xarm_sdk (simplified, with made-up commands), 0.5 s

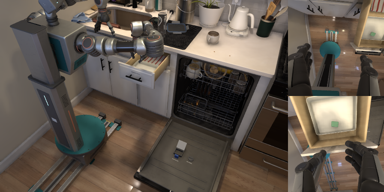R 382 -376 912, 0 0 -100, -5 -100 0, 50, tips 0 -35 145, 23 32 146, 0 32 146, -23 32 146. L 406 -90 1037, 0 0 -100, 0 -100 0, 126, tips 0 76 145, 23 -74 147, 0 -74 147, -23 -74 147. Base. Camera -804 -1103 1801, 64 37 -67, 49 -87 -1
right.set_servo_cartesian([381.6, -376.1, 911.8, -180.0, 0.2, -3.1])
right.set_gripper_position(336)
right.move_thumb(0.0, -35.2, 145.1)
right.move_index(23.0, 32.3, 146.2)
right.move_middle(0.0, 32.3, 146.2)
right.move_ring(-23.0, 32.3, 146.2)
left.set_servo_cartesian([406.2, -90.1, 1037.0, -180.0, 0.1, 0.0])
left.set_gripper_position(850)
left.move_thumb(0.0, 75.7, 144.9)
left.move_index(23.0, -74.0, 146.6)
left.move_middle(0.0, -74.0, 146.6)
left.move_ring(-23.0, -74.0, 146.6)
base.move(0.0, 0.0, 0.0)

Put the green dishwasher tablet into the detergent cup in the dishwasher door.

right.set_servo_cartesian([380.6, -376.2, 912.4, -180.0, 0.1, -3.1])
right.set_gripper_position(334)
right.move_thumb(0.0, -35.1, 145.1)
right.move_index(23.0, 32.6, 146.2)
right.move_middle(0.0, 32.7, 146.2)
right.move_ring(-23.0, 32.7, 146.2)
left.set_servo_cartesian([405.1, -89.9, 1037.5, -180.0, 0.0, 0.0])
base.move(59.7, 0.0, 0.0)
